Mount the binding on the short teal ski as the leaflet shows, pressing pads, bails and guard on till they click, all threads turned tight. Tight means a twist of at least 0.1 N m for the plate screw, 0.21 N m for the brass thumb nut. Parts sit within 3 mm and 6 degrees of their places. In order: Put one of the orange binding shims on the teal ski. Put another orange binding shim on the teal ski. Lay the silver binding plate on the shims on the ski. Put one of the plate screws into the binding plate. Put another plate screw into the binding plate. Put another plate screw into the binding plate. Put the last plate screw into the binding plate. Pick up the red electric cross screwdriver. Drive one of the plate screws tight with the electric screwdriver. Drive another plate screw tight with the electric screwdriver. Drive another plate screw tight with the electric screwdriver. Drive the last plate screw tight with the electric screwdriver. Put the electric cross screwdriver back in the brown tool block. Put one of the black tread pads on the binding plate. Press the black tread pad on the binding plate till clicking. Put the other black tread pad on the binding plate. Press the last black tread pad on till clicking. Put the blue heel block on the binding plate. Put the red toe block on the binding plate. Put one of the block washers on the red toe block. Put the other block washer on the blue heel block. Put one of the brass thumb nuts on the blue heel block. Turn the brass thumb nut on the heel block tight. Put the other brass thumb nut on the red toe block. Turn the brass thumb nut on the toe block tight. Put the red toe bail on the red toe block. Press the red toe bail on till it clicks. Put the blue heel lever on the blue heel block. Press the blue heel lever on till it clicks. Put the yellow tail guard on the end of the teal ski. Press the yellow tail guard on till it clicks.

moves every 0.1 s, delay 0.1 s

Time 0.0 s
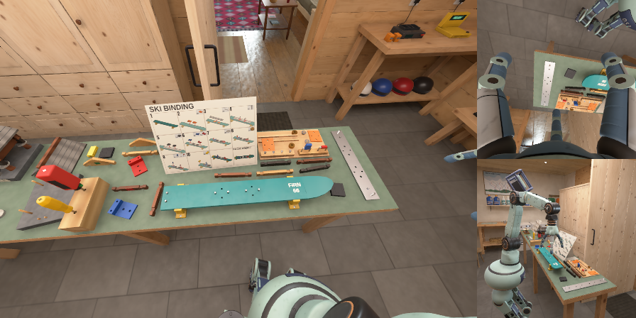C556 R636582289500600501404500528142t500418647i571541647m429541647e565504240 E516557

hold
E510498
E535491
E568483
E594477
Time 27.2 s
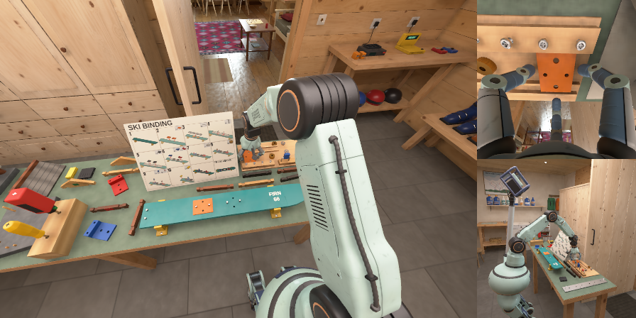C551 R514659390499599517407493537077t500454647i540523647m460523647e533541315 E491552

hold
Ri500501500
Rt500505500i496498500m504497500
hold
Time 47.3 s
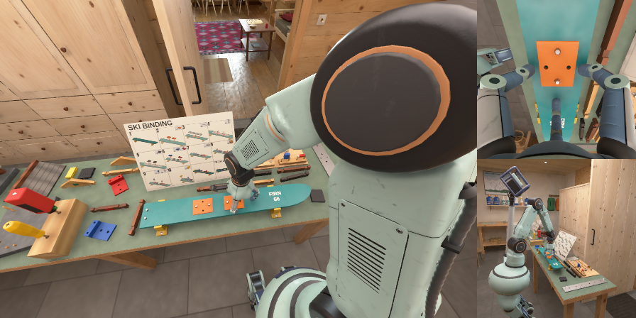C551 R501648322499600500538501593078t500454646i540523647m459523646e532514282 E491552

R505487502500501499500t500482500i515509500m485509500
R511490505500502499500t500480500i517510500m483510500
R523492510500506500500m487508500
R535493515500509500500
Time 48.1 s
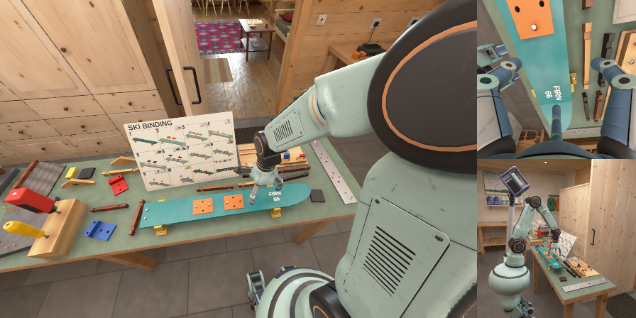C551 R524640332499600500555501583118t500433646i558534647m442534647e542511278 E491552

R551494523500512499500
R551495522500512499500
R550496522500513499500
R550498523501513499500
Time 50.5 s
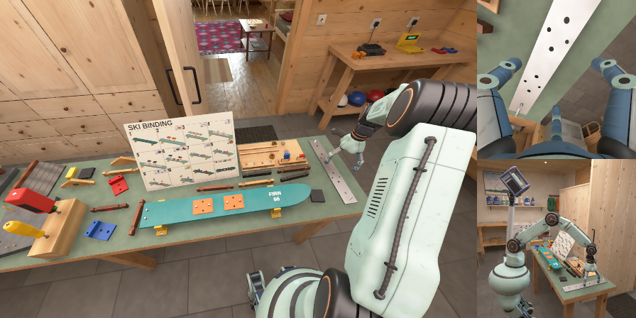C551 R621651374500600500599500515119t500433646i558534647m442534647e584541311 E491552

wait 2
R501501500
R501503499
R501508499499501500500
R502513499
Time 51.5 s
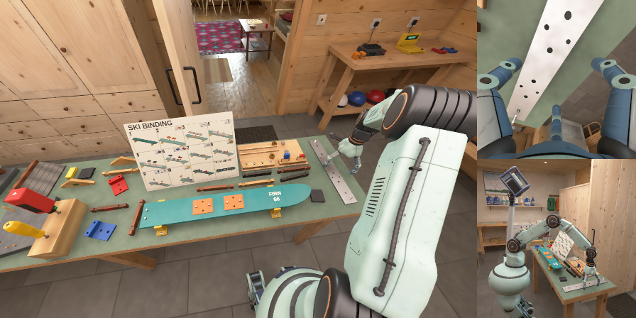C551 R622658374500600500599500514119t500433646i558534647m442534647e586545313 E491552

R500508500
R500505500
hold
hold
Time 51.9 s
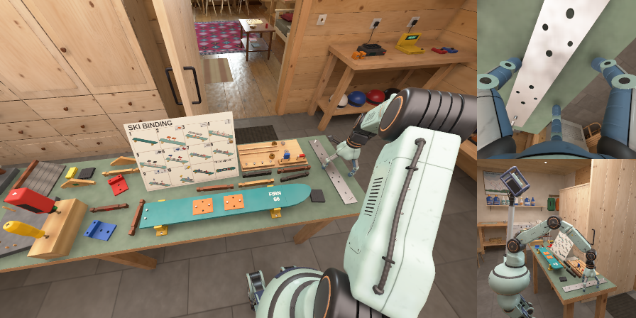C551 R622662374500600500599500514119t500432646i558534647m442534647e586547314 E491552

Rt500501500i496497500m504498500
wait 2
Ri496498500m504498500
Ri496498500m504498500
Ri496498500m504498500
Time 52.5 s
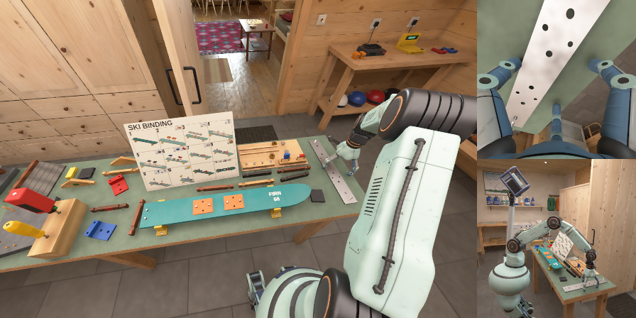C551 R622662374500600500599500514112t500432646i553531647m446531647e586547314 E491552

Ri496498500m504498500
Ri496497500m504498500
Ri496497500m504497500
Ri496497500m504497500
Ri496498500m504497500
Ri495498500m504498500
Ri495498500m504498500
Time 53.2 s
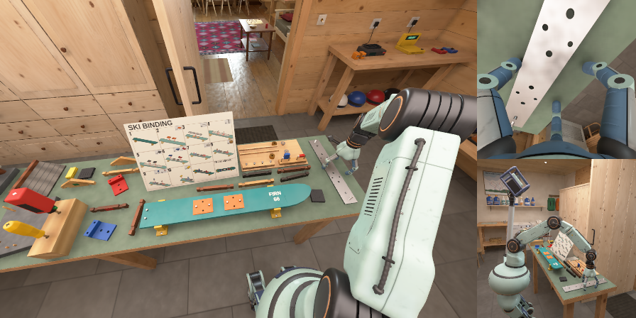C551 R622662374500600500599500514100t500433646i546526647m454527647e586547314 E491552

Ri496498500m504498500
Ri496497500m504498500
Ri496497500m504498500
Ri496497500m504497500
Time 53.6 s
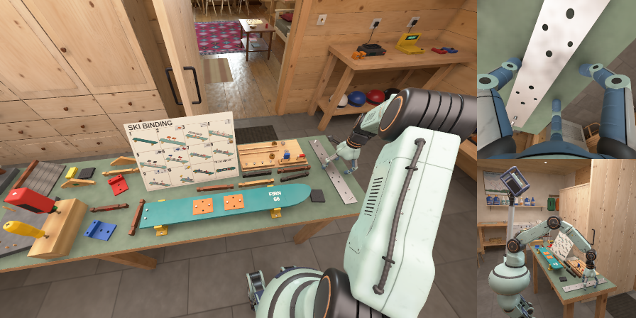C551 R622662374500600500599500514093t500432646i541524647m458524647e586547314 E491552

Ri496498500m504497500
Ri496498500m504497500
Ri496498500m505498500
Ri496498500m505498500
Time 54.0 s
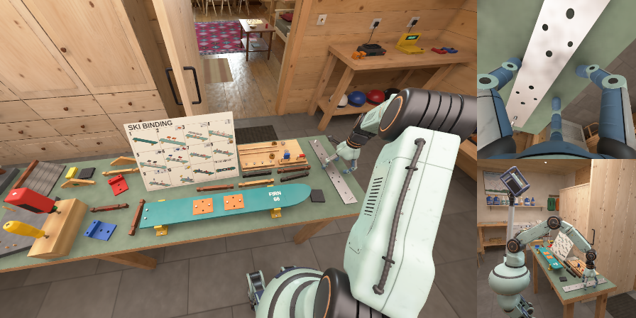C551 R622662374500600500599500514086t500432646i536521647m463521647e586547314 E491552

Ri496498500m505498500
Ri495497500m505497500
Rm505497500
Ri495497500m505497500
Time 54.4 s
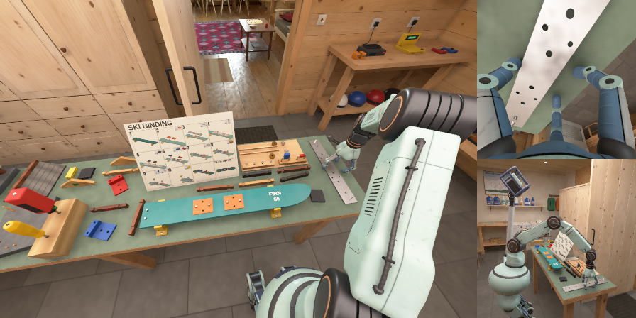C551 R622662374500600500599500514079t500432646i532518647m468519647e586547314 E491552

Ri496497500m505497500
Ri496497500m505497500
Ri495497500m505497500
Ri495498500m505497500
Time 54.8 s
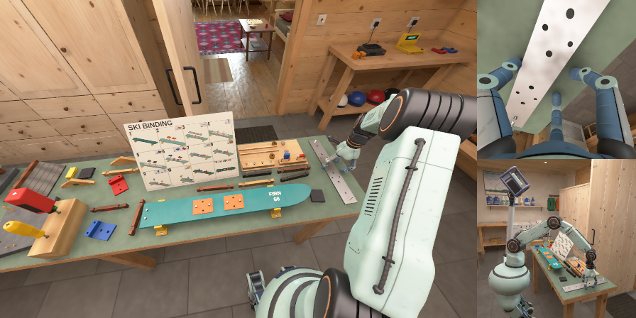C551 R622662374500600500599500514070t500432646i527515647m474515647e586547314 E491552

Ri495498500m505497500
Ri495498500m505497500
Ri496497500m505497500
Ri496497500m505497500
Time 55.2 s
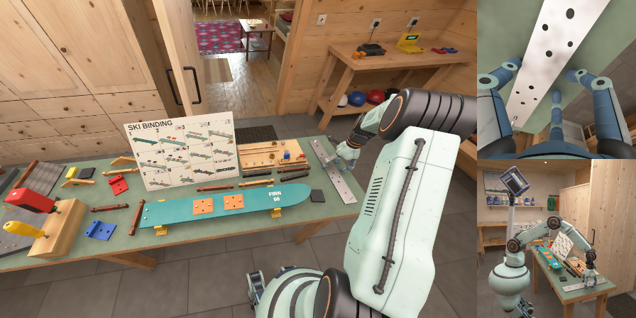C551 R622662374500600500599500514062t500432646i521513647m480512647e586547314 E491552

Ri496497500m505497500
Ri495497500m505497500
Ri495497500m505497500
Ri495497500m505497500
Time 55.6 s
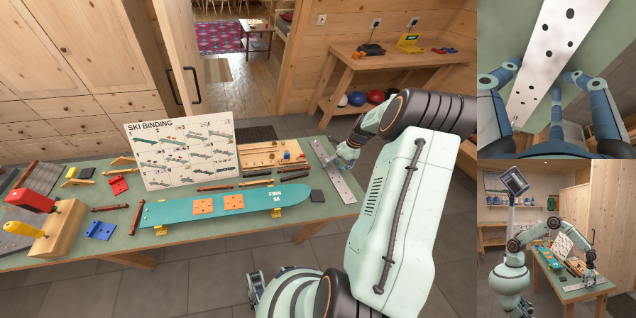C551 R622662374500600500599500514053t500432646i517509647m485509647e586547314 E491552

Ri495497500m505497500
Ri495497500m505497500
Ri495497499m505497499
Ri495497499m506497499
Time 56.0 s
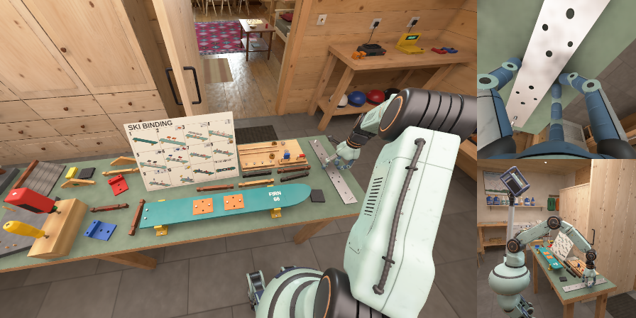C551 R622662374500600500599500514045t500432646i511506647m491506647e586547314 E491552

Ri495497500
Ri496498500m503498500
Rt500510500i498499498m502498498
Rt500511500i497499497m504498497
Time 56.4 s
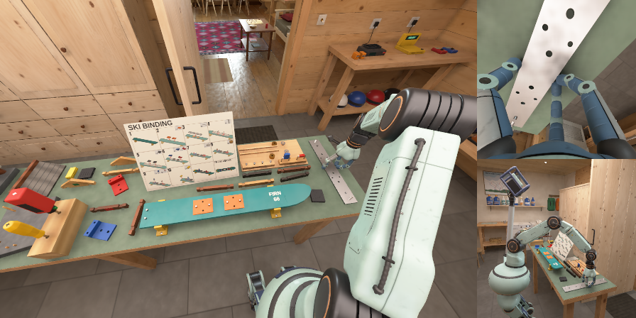C551 R622662374500600500599500514039t500432646i507503648m494503647e586547314 E491552

Rt500512500i496499497m505498497
Rt500509501
R501501500500501500500
hold
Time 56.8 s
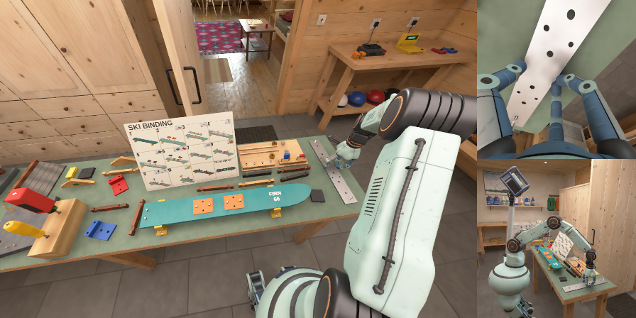C551 R622662374500600500599500514032t500442646i507503646m495503646e586547314 E491552

hold
Rt500510500i488495494m512494493
Rt500512500i486493493m514493492
Rt500512500i485493492m515492491
Rt500513499i485493491m516492490
R500502500t500514499i484492490m517491489
Rt500515499i483492489m518490488
Rt500516499i482491488m519490487
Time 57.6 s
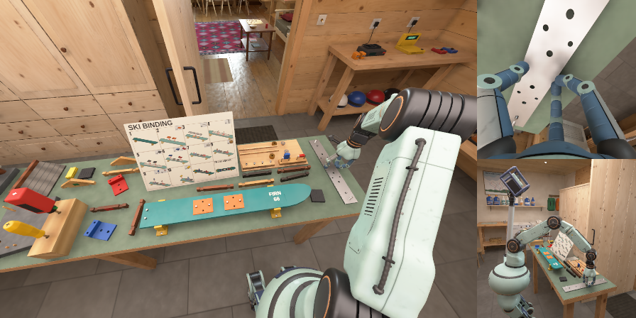C551 R622662374500600500599500514029t500444647i506502646m495502647e586547314 E491552

R500502500500499500500t500517499i481490487m520489486
R500501500t500518499i480490486m521489485
Rt500519498i479489485m522488484
Rt500520498i478489484m522488483
Rt500521498i477488483m523487482
Rt500522498i477488482m524486481
Rt500523498i476487481m525486480
Rt500524497i475487480m526485479
Rt500525497i474486479m527485478
R500499500t500526496i473485477m528484476
R500495500500500500500t500527496m528484475
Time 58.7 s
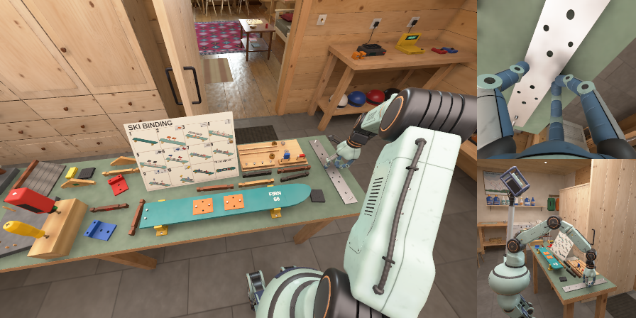C551 R622662374500600500599500514029t500444647i506502646m496502647e586547314 E491552

R500484500t500528496i472484476m529483474
R500473500t500529496i471484475m530483473
R497465498500499500500t500530495i470483473m530482472
R492462496500498501500i469483472m531482470
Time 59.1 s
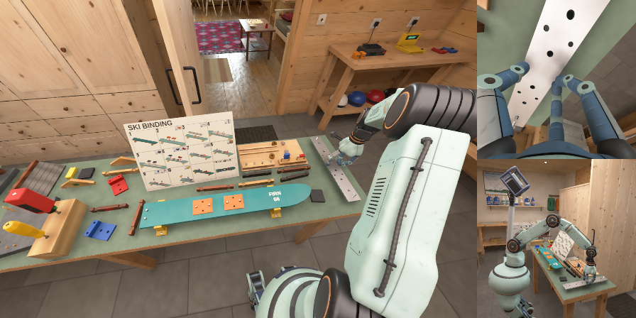C551 R622654373500600500599500514029t500445647i506503646m496503647e585544312 E491552

R480466491500494501500t500530495
R469475486499490500500
R460482482499487500500
R456486480500485501500
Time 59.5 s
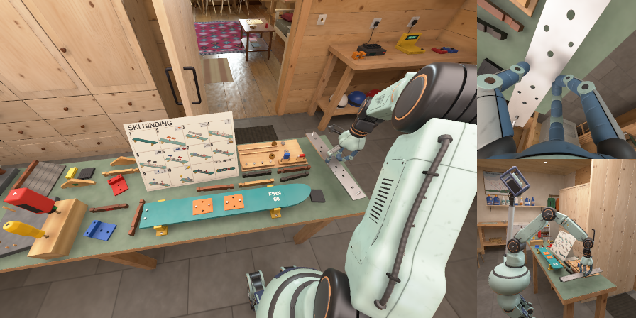C551 R612642369500600499597500525029t500445647i506503646m496503647e579533306 E491552

R454488478500485501500
R453487477499485501500
R453487478499485501500
R452488479499484501500
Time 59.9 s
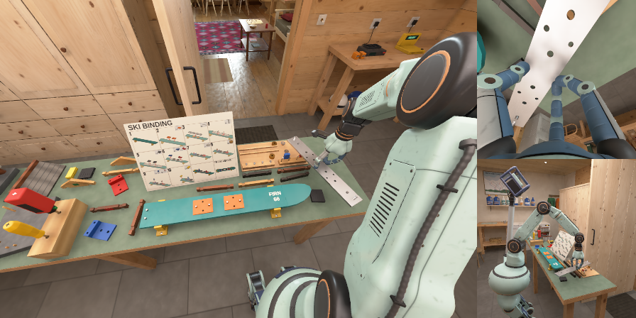C551 R592637360501600500589500546029t500445647i506503646m496503647e568522297 E491552

R453489479499484501500
R452490479499484501500
R452491483500485501500
R451492487500485501500
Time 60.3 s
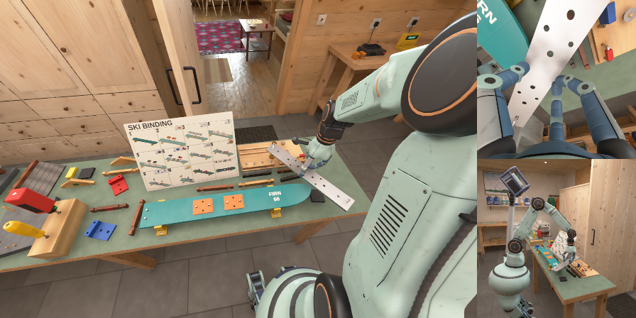C551 R571633351501600500575499566029t500445647i506503646m496503647e558515287 E491552

R449492490499484501500
R448492493499484501500
R448494495499485501500
R448497495499485501500
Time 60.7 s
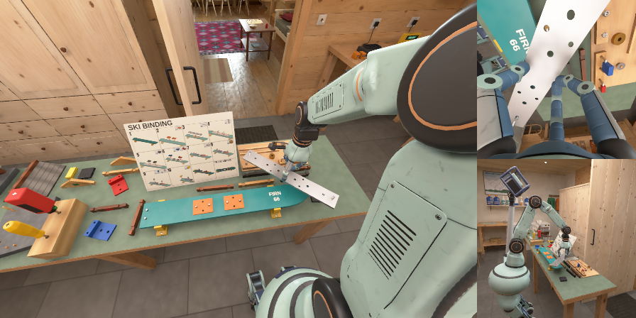C551 R549630347501600500558499582029t500445647i506503646m496503647e551511281 E491552

R448501495499484501500
R449504496499484501500
R448506496499484501500
R448507496499484501500
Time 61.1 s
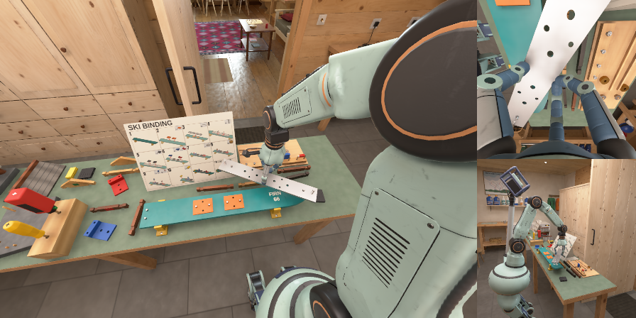C551 R526631345502600500537500593029t500445647i506503646m496503647e544512281 E491552

R448507496499485502500
R449507495499485501500
R449506496499484501500
R448507496499484501500
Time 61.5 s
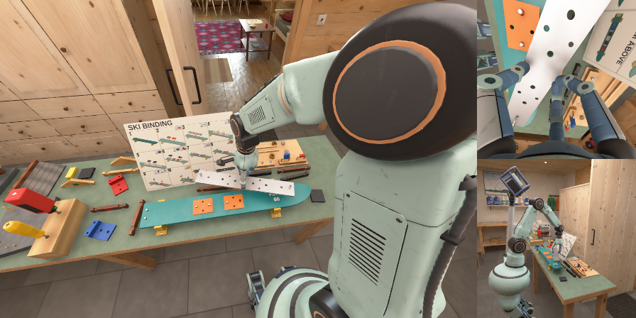C551 R504635342502600499514500599029t500445647i506503646m496503647e536515284 E491552

R450507496499485501500
R455506496499487501500
R465504497500489501500
R475503498500492501500
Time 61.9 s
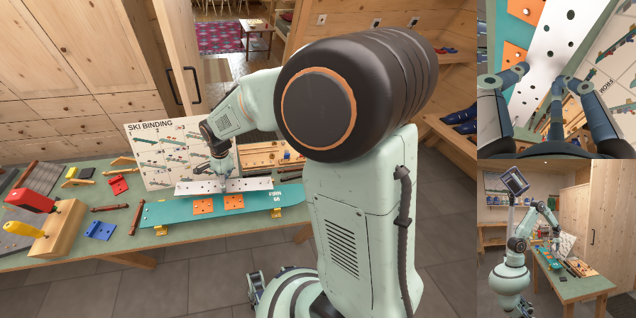C551 R484638341501600499493501600029t500445647i506503646m496503647e526519288 E491552

R485501499
R492500499499498500500
hold
R499499500
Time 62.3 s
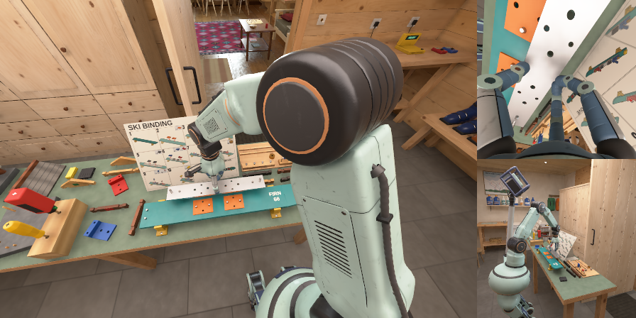C551 R478639340501600499487501599029t500445647i506503646m496503647e522522289 E491552

hold
hold
hold
R501499498
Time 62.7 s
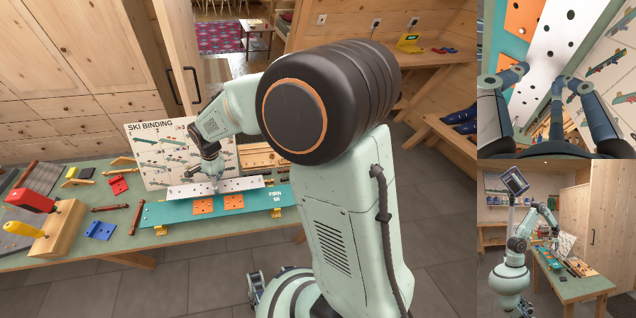C551 R477639340501600499487501599029t500445647i506503646m496503647e522522290 E491552

R501500495
R502502489499499501500
R502503484
R503504481
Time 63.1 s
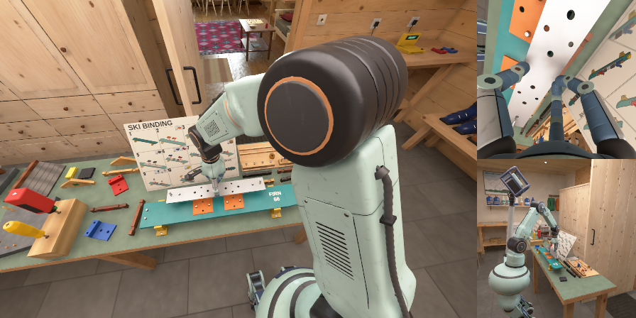C551 R478640337500600499486501599029t500445647i506503646m496503647e522521289 E491552

R503505480500500500500
R503505481
R502505483
R501503490
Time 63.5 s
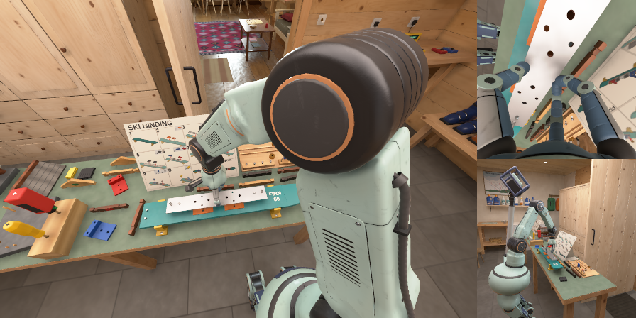C551 R479643329500600499486501599029t500445647i506503646m496503647e523519286 E491552

R501501496
R501499499
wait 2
R500499500
R500501500
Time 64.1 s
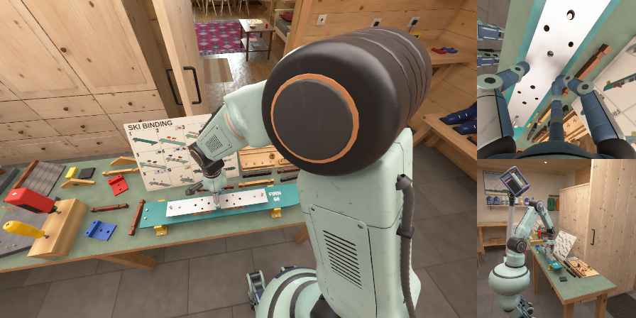C551 R479644327500600499486501599029t500445647i506503646m496503647e523519285 E491552

R500503500
R500504500
R500504499
R500503499
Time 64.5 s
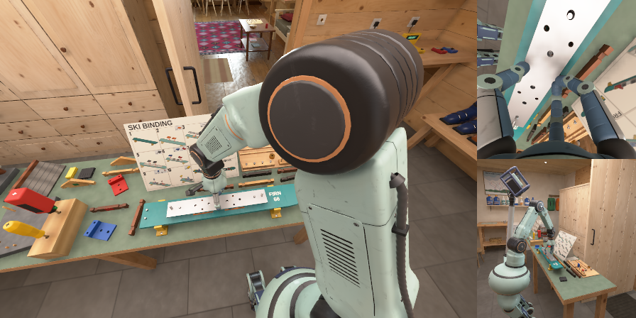C551 R479646327500600499486501599029t500445647i506503646m496503647e522519286 E491552

R500503500
hold
hold
R500499500
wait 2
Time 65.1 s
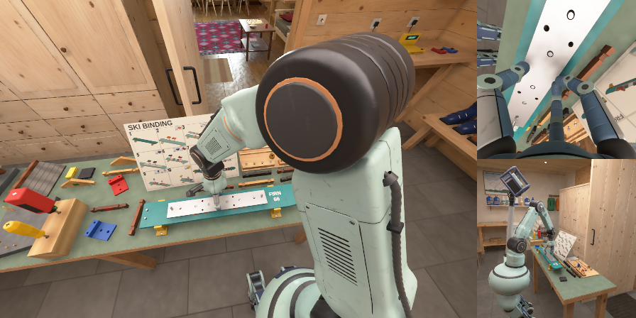C551 R479647327500600499486501599029t500445647i506503646m496503647e521520286 E491552

hold
R500500500500500500500t500528495i472484475m528483474
R500501500t500515499i496498494m504497494
Rt500497501i534520504m466519504
Rt500488500i553530501m445530500
Rt500484500i550528501m447529500
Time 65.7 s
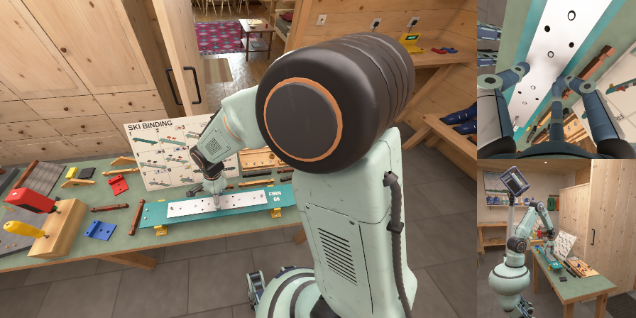C551 R479647327500600499486501599034t500446647i510506646m492505646e521520286 E491552

Rt500485498i530517496m468518496
Rm488507497
Rt500499500
Rt500503501i500501500m500501500
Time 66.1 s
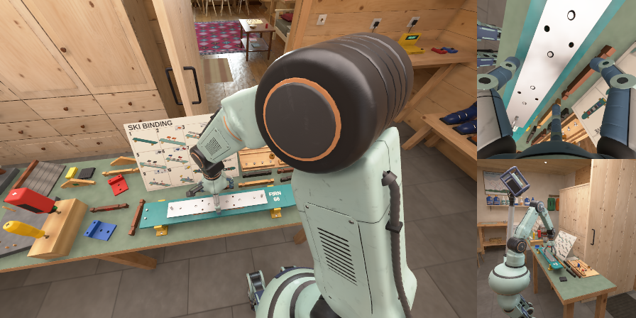C551 R479647327500600499486501599121t500429646i558533647m442533647e521520286 E491552

hold
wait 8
R500498500
R500496500
R500491500
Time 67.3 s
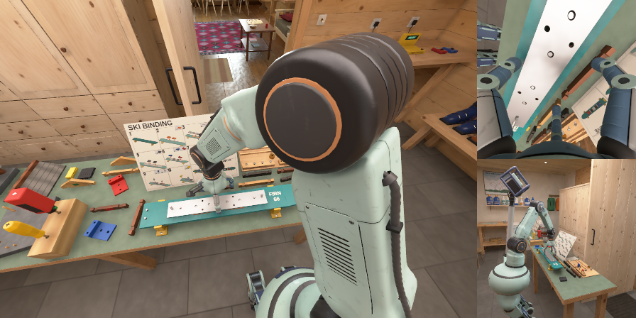C551 R479647327500600499486501599120t500432647i558534647m441534647e521520286 E491552

R501487500
R503487503
R508491508t500506500i496497500m504497500
R517496516t500512500i491494500m509494500
